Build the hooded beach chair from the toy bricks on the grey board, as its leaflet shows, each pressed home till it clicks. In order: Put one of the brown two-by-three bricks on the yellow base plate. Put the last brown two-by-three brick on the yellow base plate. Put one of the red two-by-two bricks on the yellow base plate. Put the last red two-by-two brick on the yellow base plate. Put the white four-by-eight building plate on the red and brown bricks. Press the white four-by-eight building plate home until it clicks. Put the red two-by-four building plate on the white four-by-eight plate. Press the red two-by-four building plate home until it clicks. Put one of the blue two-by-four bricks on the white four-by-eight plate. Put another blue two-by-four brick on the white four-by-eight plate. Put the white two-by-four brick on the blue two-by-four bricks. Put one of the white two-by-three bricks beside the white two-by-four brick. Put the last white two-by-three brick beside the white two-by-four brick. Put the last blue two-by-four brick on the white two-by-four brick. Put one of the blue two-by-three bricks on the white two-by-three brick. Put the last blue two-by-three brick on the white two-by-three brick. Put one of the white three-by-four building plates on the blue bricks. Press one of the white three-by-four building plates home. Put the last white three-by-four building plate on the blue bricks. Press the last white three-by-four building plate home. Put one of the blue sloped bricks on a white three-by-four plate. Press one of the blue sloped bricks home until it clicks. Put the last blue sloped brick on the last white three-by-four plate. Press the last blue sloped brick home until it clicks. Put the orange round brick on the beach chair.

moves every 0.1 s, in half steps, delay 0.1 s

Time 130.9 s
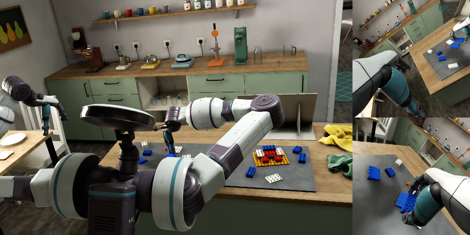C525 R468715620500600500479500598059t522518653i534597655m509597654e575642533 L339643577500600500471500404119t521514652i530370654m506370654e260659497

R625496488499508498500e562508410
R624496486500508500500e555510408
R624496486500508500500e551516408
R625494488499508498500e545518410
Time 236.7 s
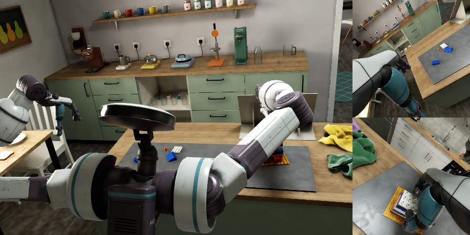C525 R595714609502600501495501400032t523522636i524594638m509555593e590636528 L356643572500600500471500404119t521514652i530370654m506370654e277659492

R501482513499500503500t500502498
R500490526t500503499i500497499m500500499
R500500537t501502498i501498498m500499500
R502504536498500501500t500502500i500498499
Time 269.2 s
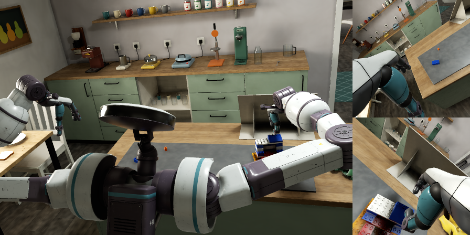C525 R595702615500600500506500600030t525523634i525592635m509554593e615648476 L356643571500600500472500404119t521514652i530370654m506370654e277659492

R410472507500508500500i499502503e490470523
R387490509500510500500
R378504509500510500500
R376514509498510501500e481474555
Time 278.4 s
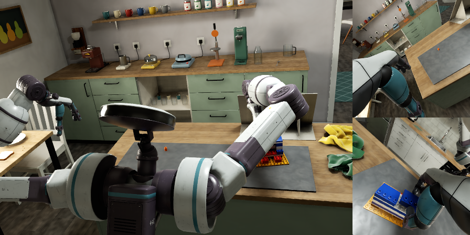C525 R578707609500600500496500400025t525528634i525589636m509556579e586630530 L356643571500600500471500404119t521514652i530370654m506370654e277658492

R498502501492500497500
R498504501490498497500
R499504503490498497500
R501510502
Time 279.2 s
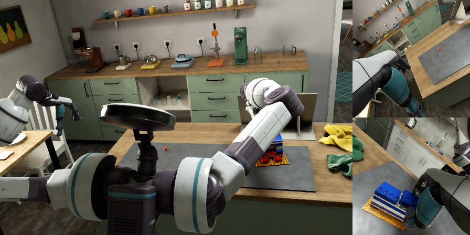C525 R578711609502600492497492400025t525528634i525589636m509556579e583632535 L356643571500600500471500404119t521514652i530370654m506370654e277658492

R503514501
R502510499
R502508499
R500508500
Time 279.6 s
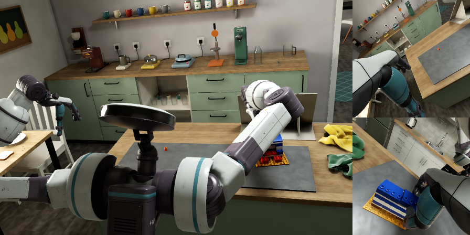C525 R578714609502600492497492400025t525528634i525589636m509556579e583634535 L356643572500600500471500404119t521514652i530370654m506370654e277658492

R500508500
R500508500
hold
hold
R501500502
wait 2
R500502500
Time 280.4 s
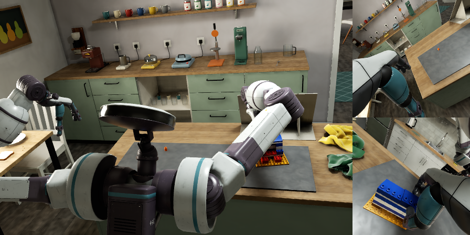C525 R578714609503600492497492400025t525527633i525589635m509556579e583635535 L356643571500600500471500404119t521514652i530370654m506370654e277659492

R500500500
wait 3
Rt499508498i501491497
Rt500502499i501497499
Rt500499500i500501500
hold
Rt500499500i500501500
Rt500498500i500502500
Rt499496502i499504502
Rt499495504i498504504m500499505
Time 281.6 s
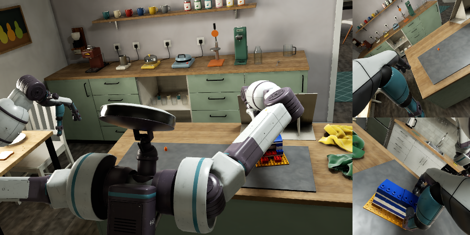C525 R578714609502600492497492400029t525524634i525592636m509556579e583635535 L356643572500600500471500404119t521514652i530370654m506370654e277658492

Ri499503503m500500507
Rm500500507
Rm500500507
R500498500m500499506
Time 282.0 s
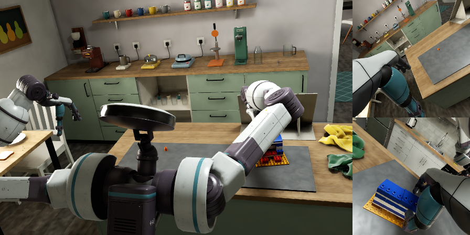C525 R578714609502600492497492400034t524521637i524595639m509556587e583635535 L356643572500600500471500404119t521514652i530370654m506370654e277658492

R500496500m500499505
R500488500
R500478500
R499462503503500501500m500500501e492472497
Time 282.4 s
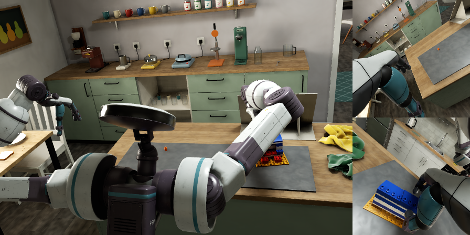C525 R578712609503600492497492400034t524521637i524595639m509555592e583633535 L356643572500600500471500404119t521514652i530370654m506370654e277658492

R499458509t500503496i500498496e484464498
R500472517505500502500t500503500i500498500e486480508
R500494526507500501500t500506499i501495499m500500497
R502504525507500501500t500500501i500499500m500499500
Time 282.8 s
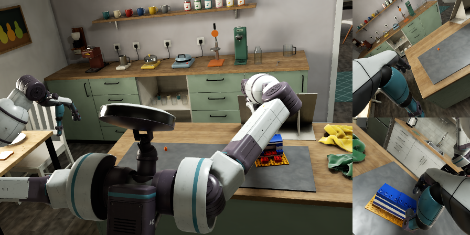C525 R578706613501600496497496400029t524524636i524592638m509555592e580629535 L356643571500600500472500404119t521514652i530370654m506370654e277658492

R502508521507500501500t500502499i500497498m500500499
R501516513505500502500t501504499i501496498m500500496
R500522506t501505499i501495498m500500496
R501522502t500498498i499503499m500500503
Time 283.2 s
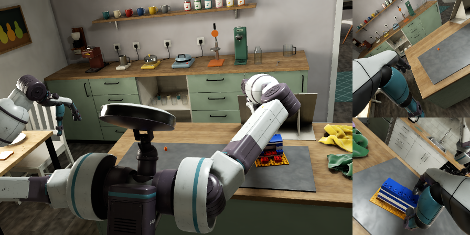C525 R578709616500600499497499400022t524528635i525587635m509554588e580631537 L356643571500600500471500404119t521514652i530370654m506370654e277658492

R501516502i499505500
R500514500
R500518500i499503501
R500522500t500499500
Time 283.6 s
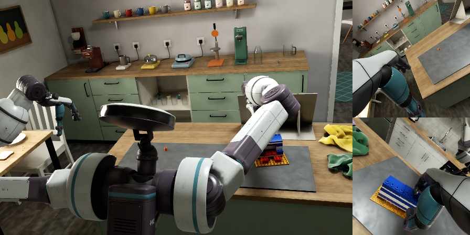C525 R578711616500600499497499400028t524525633i525590633m509554593e580632537 L356643571500600500471500404119t521514652i530370654m506370654e277658492

R501526502i499504503
R502530504
R502534504i498506505
R502538504i498506506
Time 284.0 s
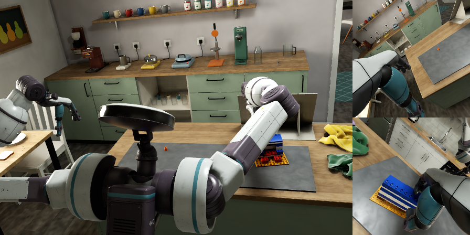C525 R578712616501600499497499400028t524524633i525590631m509554593e580633538 L356643571500600500471500404119t521514652i530370654m506370654e277658492

R502542504i498507508
R502546504i498508508
R502548506i497509509
R503548507i497510510
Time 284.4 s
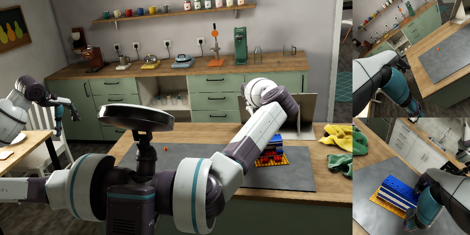C525 R578713615501600498497498400027t524524633i526589630m509554593e580634539 L356643570500600500471500404119t521514652i530370654m506370654e277658492

R503548507i497512511
Ri497513512
hold
R503546507
R502536506
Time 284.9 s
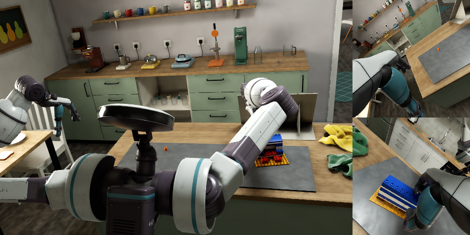C525 R578713615502600497497497400028t524524633i526590631m509554593e579634539 L356643570500600500471500404119t521514652i530370654m506370654e277658492

R502522506i497512510e508494488
R503510507
R502498506
R501484502i499501502
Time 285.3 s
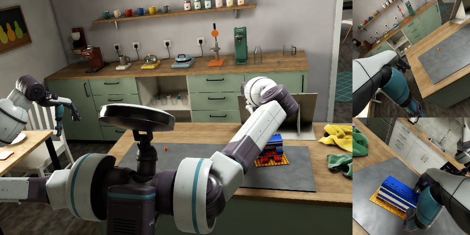C525 R578711616501600497497497400033t524524633i523600640m509554593e579632538 L356643571500600500472500404119t521514652i530370654m506370654e277659492

R502470499i500497499
R499460498504498500500i501493496
R496460500502496499500i501493495
R484454504502490499500t501500500i501495496
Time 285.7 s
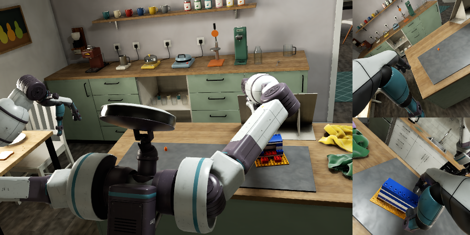C525 R578705616500600500498500400031t524524633i523596638m509554593e580629536 L356643571500600500471500404119t521514652i530370654m506370654e277659492

R465452510501482497500t500501500e479466506
R436462518500474496500t500504500i501495499e466464516
R408482523500468496500t500507500i501492500e456472529
R390500528500460496500t500507500i501494500e450480536
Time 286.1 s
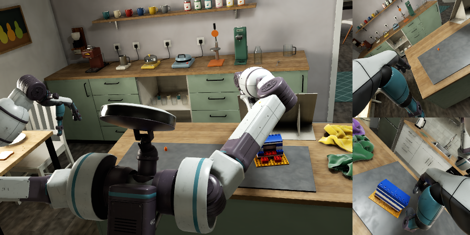C525 R568696619502600501514501401026t524526633i525591635m509554593e573622539 L357643571500600500472500404119t521514652i530370654m506370654e277658492

R382514529501454493500t501504499i501495499m500500498e445484540
R380522529501450493500t500498500i500499500m500500499e442486539
R382524529502448495500t500499500i500497500e442488537
R384524528504446494500t500502500m500500501e443490534
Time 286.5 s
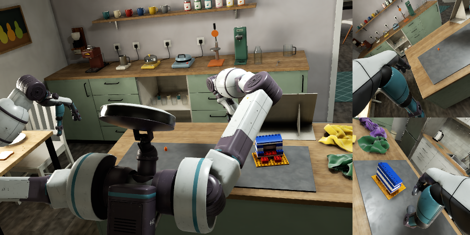C525 R543699625506600503548500412019t524530633i525585635m509554592e561619547 L356643572500600500472500404119t521514652i530370654m506370654e277658492

R384522528507446495500t500502500i500499500e442490532
R383522526507444495500t500507498i501492498m500500498e443490530
R385522525505444496500t500501500i500499500m500500501e443490525
R388522526507444497500t500501500i500498500m500500501e445492525
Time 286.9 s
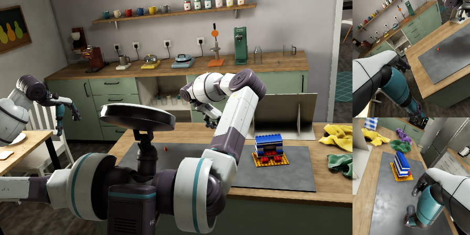C525 R517704631508599509580499439012t524535632i526579634m509554592e547617554 L356643572500600500472500404119t521514652i530370654m506370654e277658492

R390522526507444497500i500504501e448494521
R388522526508444499500e450498520
R386522527509444501500t500499500i500502500e451498518
R386522527509446501500e462516522
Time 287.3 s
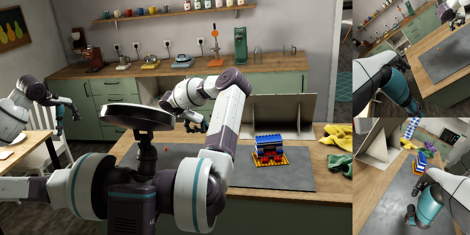C525 R493709637504599516597499478014t524534633i526582635m509554593e535616559 L356643572500600500471500404119t521514652i530370654m506370654e277659492

R387522529509448501500e472534527
R388526528509450501500e469534525
R390528528508452503500e460524523
R400534526508460503500
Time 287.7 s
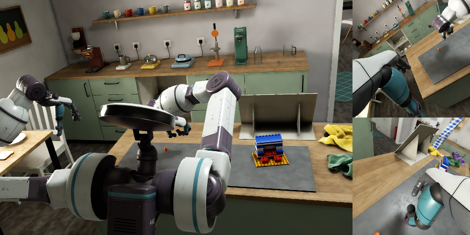C525 R467715643497598521599499517015t524534633i526583635m509554593e526622565 L356643572500600500471500404119t521514652i530370654m506370654e277658492

R417540523508466503500
R440546518505474502500
R463548511503482503500
R483542507503488503500
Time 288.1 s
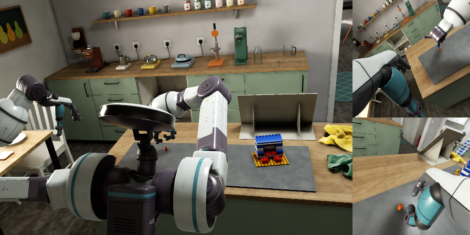C525 R451722647492597523592499538015t524534633i526583635m509554593e520627568 L356643571500600500471500404119t521514652i530370654m506370654e277658492

R497530503
R503516501501498502500
hold
hold
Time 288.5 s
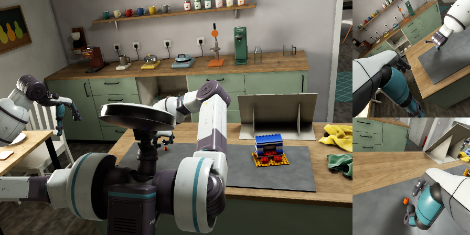C525 R449729648489597523590500544015t524534633i526583635m509554593e520631570 L356643572500600500471500404119t521514652i530370654m506370654e277658492

R502502504
R509510516
R515520526
R512524523
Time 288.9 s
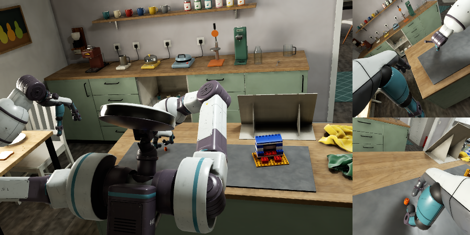C525 R450731650489597523590500544015t524534633i526583635m509554593e520633570 L356643571500600500471500404119t521514652i530370654m506370654e277658491

R505522511
R501522502
R500522500503500501500e507526506
R500520500e511532506
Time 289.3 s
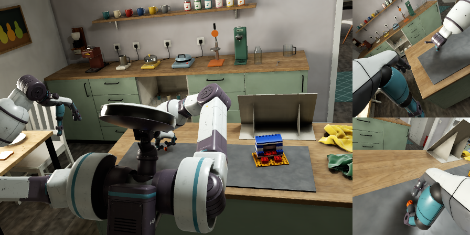C525 R451736653489597523590500544015t524534633i526583635m509554593e520637571 L356643572500600500471500404119t521514652i530370654m506370654e277658492

R502518499t500501500i500499500e511532506
Rt500505500i500495500
hold
Ri501495500
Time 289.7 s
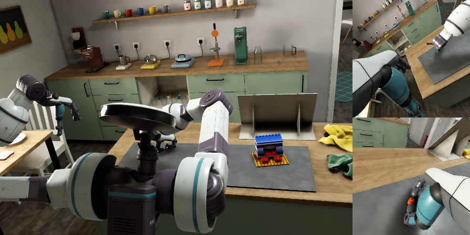C525 R451739653489597524590500544013t524535633i526581635m509554593e522641572 L356643572500600500471500404119t521514652i530370654m506370654e277658491

Ri501495500
Rt500501500
Rt500502500i500496500
Rt500503500i500496500
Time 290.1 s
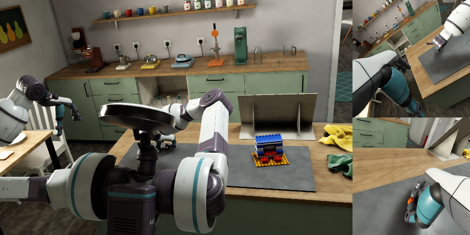C525 R451738653489596524590500544005t524539633i527574635m509554593e522641572 L356643572500600500471500404119t521514652i530370654m506370654e277658491

Rt499504500i500495500
Rt500500499i500499500
Rt500502498i500498498m500500497
Rt501503498i501497497m500499496
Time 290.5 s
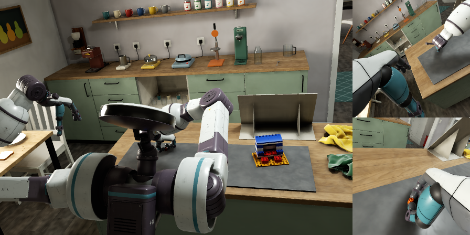C525 R451738653488596524590500544003t524540633i527572636m509554593e522641572 L356643572500600500471500404119t521514652i530370654m506370654e277658491

R500498500m500499496
R500486500t501504499i501496499m500500496
R502470499m500500496
R506450498m500500496
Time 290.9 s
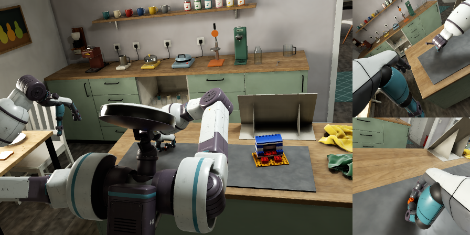C525 R451736653488596524590500544002t524541632i527572635m509554587e523639571 L356643572500600500471500404119t521514652i530370654m506370654e277658491

R513434495500502500500m500500496
R534422488499504498500
R556422479500506500500m500500496
R582434469500508500500
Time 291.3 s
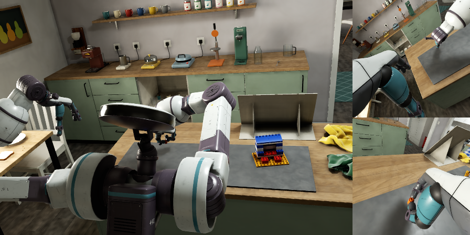C525 R456721651489596524591499542002t524541633i527571635m509554583e530630567 L356643572500600500471500404119t521514652i530370654m506370654e277658491

R603452462498508501500
R613466458498508501500m500501498e593466447
R616476457497510499500e589470444
R617482454497510499500e591480441
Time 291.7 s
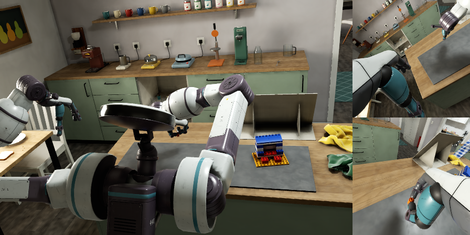C525 R479712642490596525593500536002t524541633i527571635m509555579e550622556 L357643572500600500471500404119t521514652i530370654m506370654e277659492

R616482457497510499500e589484438
R616482457497510499500e585484433
R618480456499512498500e582488430
R616480457500512500500e580492426
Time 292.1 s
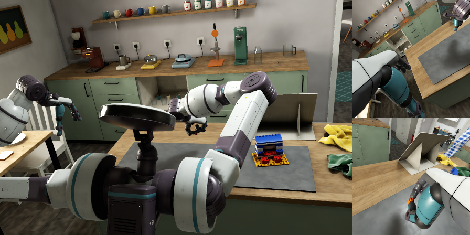C525 R501708634492596525595500530002t524541633i527571635m509555579e564620545 L356643572500600500471500404119t521514652i530370654m506370654e277659492

R614482456498512501500e580506426
R616482455497512499500e586530426
R618482456499512498500e580532422
R617482459499512498500e570518417
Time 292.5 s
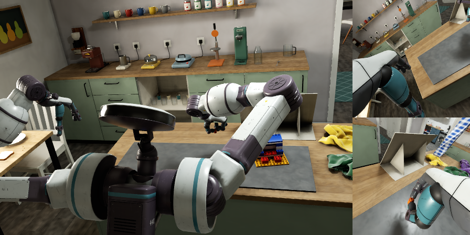C525 R526703624494596526598500522002t524541633i527571635m509555579e583622528 L356643571500600500471500404119t521514652i530370654m506370654e277658491

R614480458499510498500e560510415
R614478456500510500500e564534413
R616480455500512500500e562548414
R618482456499512498500e550532415
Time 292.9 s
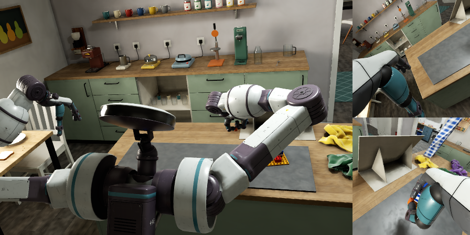C525 R555698614496596526599500513002t524541633i527571635m509555579e602630504 L356643571500600500471500404119t521514652i530370654m506370654e277659491

R616484457499510498500
R614484458499510498500
R614490456499510498500e537552422
R608518458500508500500e533560428
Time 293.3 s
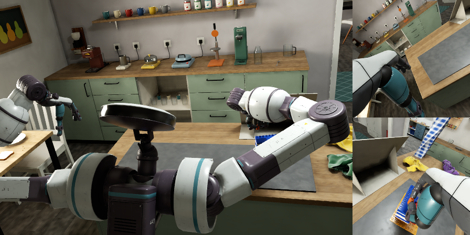C525 R581694604499597526600500505002t524541633i527571635m509555579e611638486 L356643572500600500471500404119t521514652i530370654m506370654e277659492

R600552464500508500500e524550438
R572578475499506498500e516538459
R541592485499504498500e510534481
R517586495
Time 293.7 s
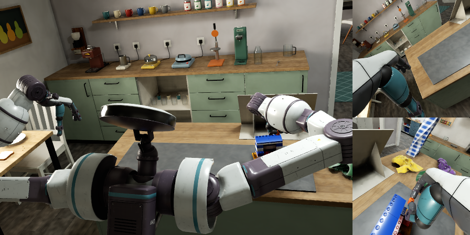C525 R599707597499597526600500500002t524541633i527571635m509555579e615647476 L357643571500600500471500404119t521514652i530370654m506370654e277659492

R506570498502502499500
R501552497
R501536497
R500518500
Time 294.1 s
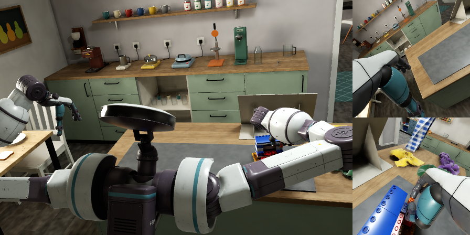C525 R601721597500597526600500499002t524541633i527571635m509555579e615651477 L356643572500600500471500404119t521514652i530370654m506370654e277659492

hold
hold
hold
R502502506501500497500
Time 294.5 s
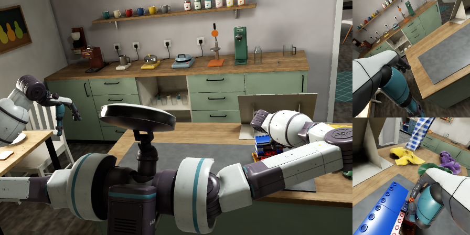C525 R601722597500597526600500499002t524541633i527571635m509555579e615652477 L356643572500600500471500404119t521514652i530370654m506370654e277659492

R506506509502500495500
R504506509
R501504508
R500504504
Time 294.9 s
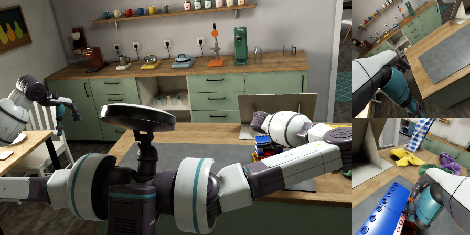C525 R602723598502596527600498499002t524541633i527571635m509555579e615652479 L356643572500600500471500404119t521514652i530370654m506370654e277659492

R501506502
R501506502
R500506500
R500506500
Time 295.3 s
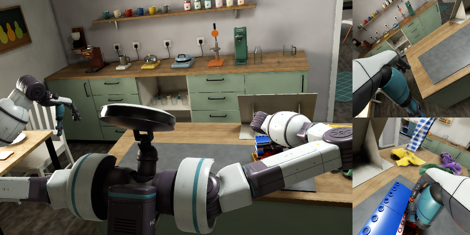C525 R602724599502596527600498499002t524541633i527571635m509555579e615652479 L356643571500600500471500404119t521514652i530370654m506370654e277659492

R500506500
R500506500
hold
hold
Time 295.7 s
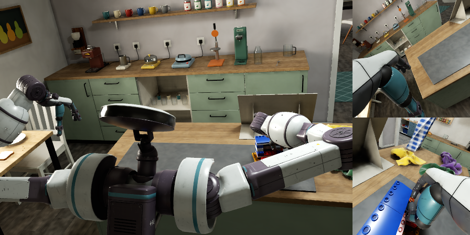C525 R601725599502596527600498499002t525541632i527571635m509555579e615652479 L356643571500600500471500404119t521514652i530370654m506370654e277659492

R500498500
R500494500
R501494502
R500494504
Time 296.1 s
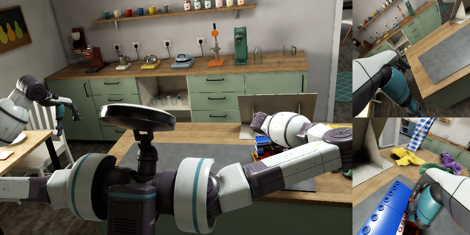C525 R602725599502596527600498499002t525541633i527571635m509555579e615652479 L356643572500600500471500404119t521514652i530370654m506370654e277659492

hold
R500502500
R500508500e499494503
R500512500
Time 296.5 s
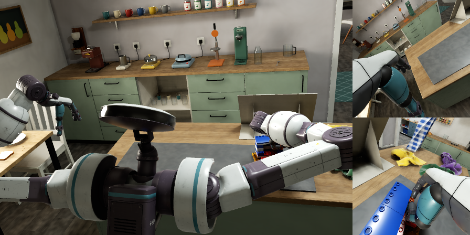C525 R601725599502596527600498499002t525541633i527571635m509555579e615652480 L356643572500600500471500404119t521514652i530370654m506370654e277659492

hold
hold
hold
R502500499
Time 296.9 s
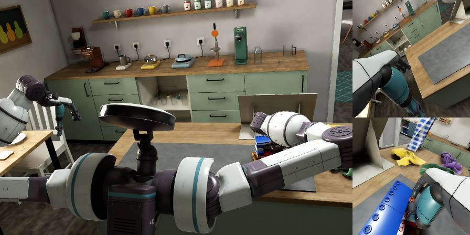C525 R601725599502596527600498499002t525541632i528571635m509555579e615651480 L356643571500600500471500404119t521514652i530370654m506370654e277658492

R502496499
R503496501
R503496501
hold
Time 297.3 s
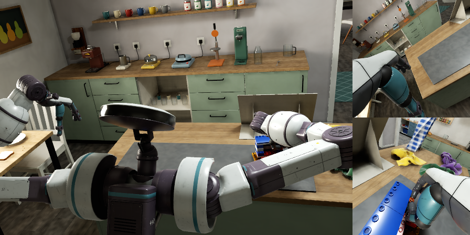C525 R602724600502596527600498499002t525541633i527571635m509555579e615651480 L356643572500600500471500404119t521514652i530370654m506370654e277658492

R500502500
R500508500
R500510500
hold
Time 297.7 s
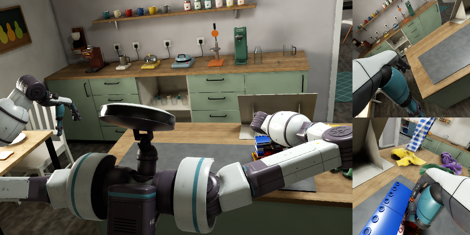C525 R602725600502596527600498499002t525541632i527571635m509555579e615652480 L356643572500600500471500404119t521514652i530370654m506370654e277658492

hold
R502510499t501504499i500495497m500501500
R502516499t502508498i501492496m500501501
Rt502509497i502491495
